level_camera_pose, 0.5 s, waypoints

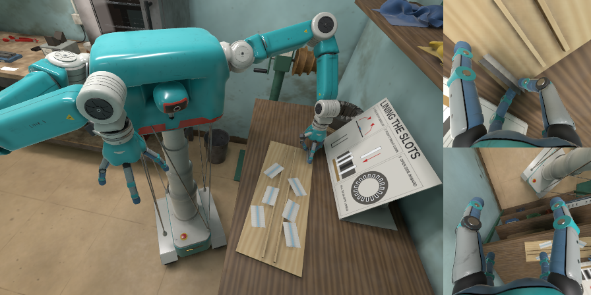R -196 421 322, 0 100 0, 95 0 31, 126, tips 0 -73 123, 72 0 123, 0 72 123, -72 0 123. L 413 678 677, -2 100 -4, -96 -1 27, 8, tips 0 12 122, 88 0 115, 0 -10 122, -88 0 115. Base. Camera 1605, 2 71 71, 100 -3 0
R451605330500600500595500531126t500500500i500500500m500500500r500500500 L603670419498600496404499527008t500500500i500500500m500500500r500500500 B500500500

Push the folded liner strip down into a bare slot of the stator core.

L603668419496599489404499527006i499500500m500501499r502500501
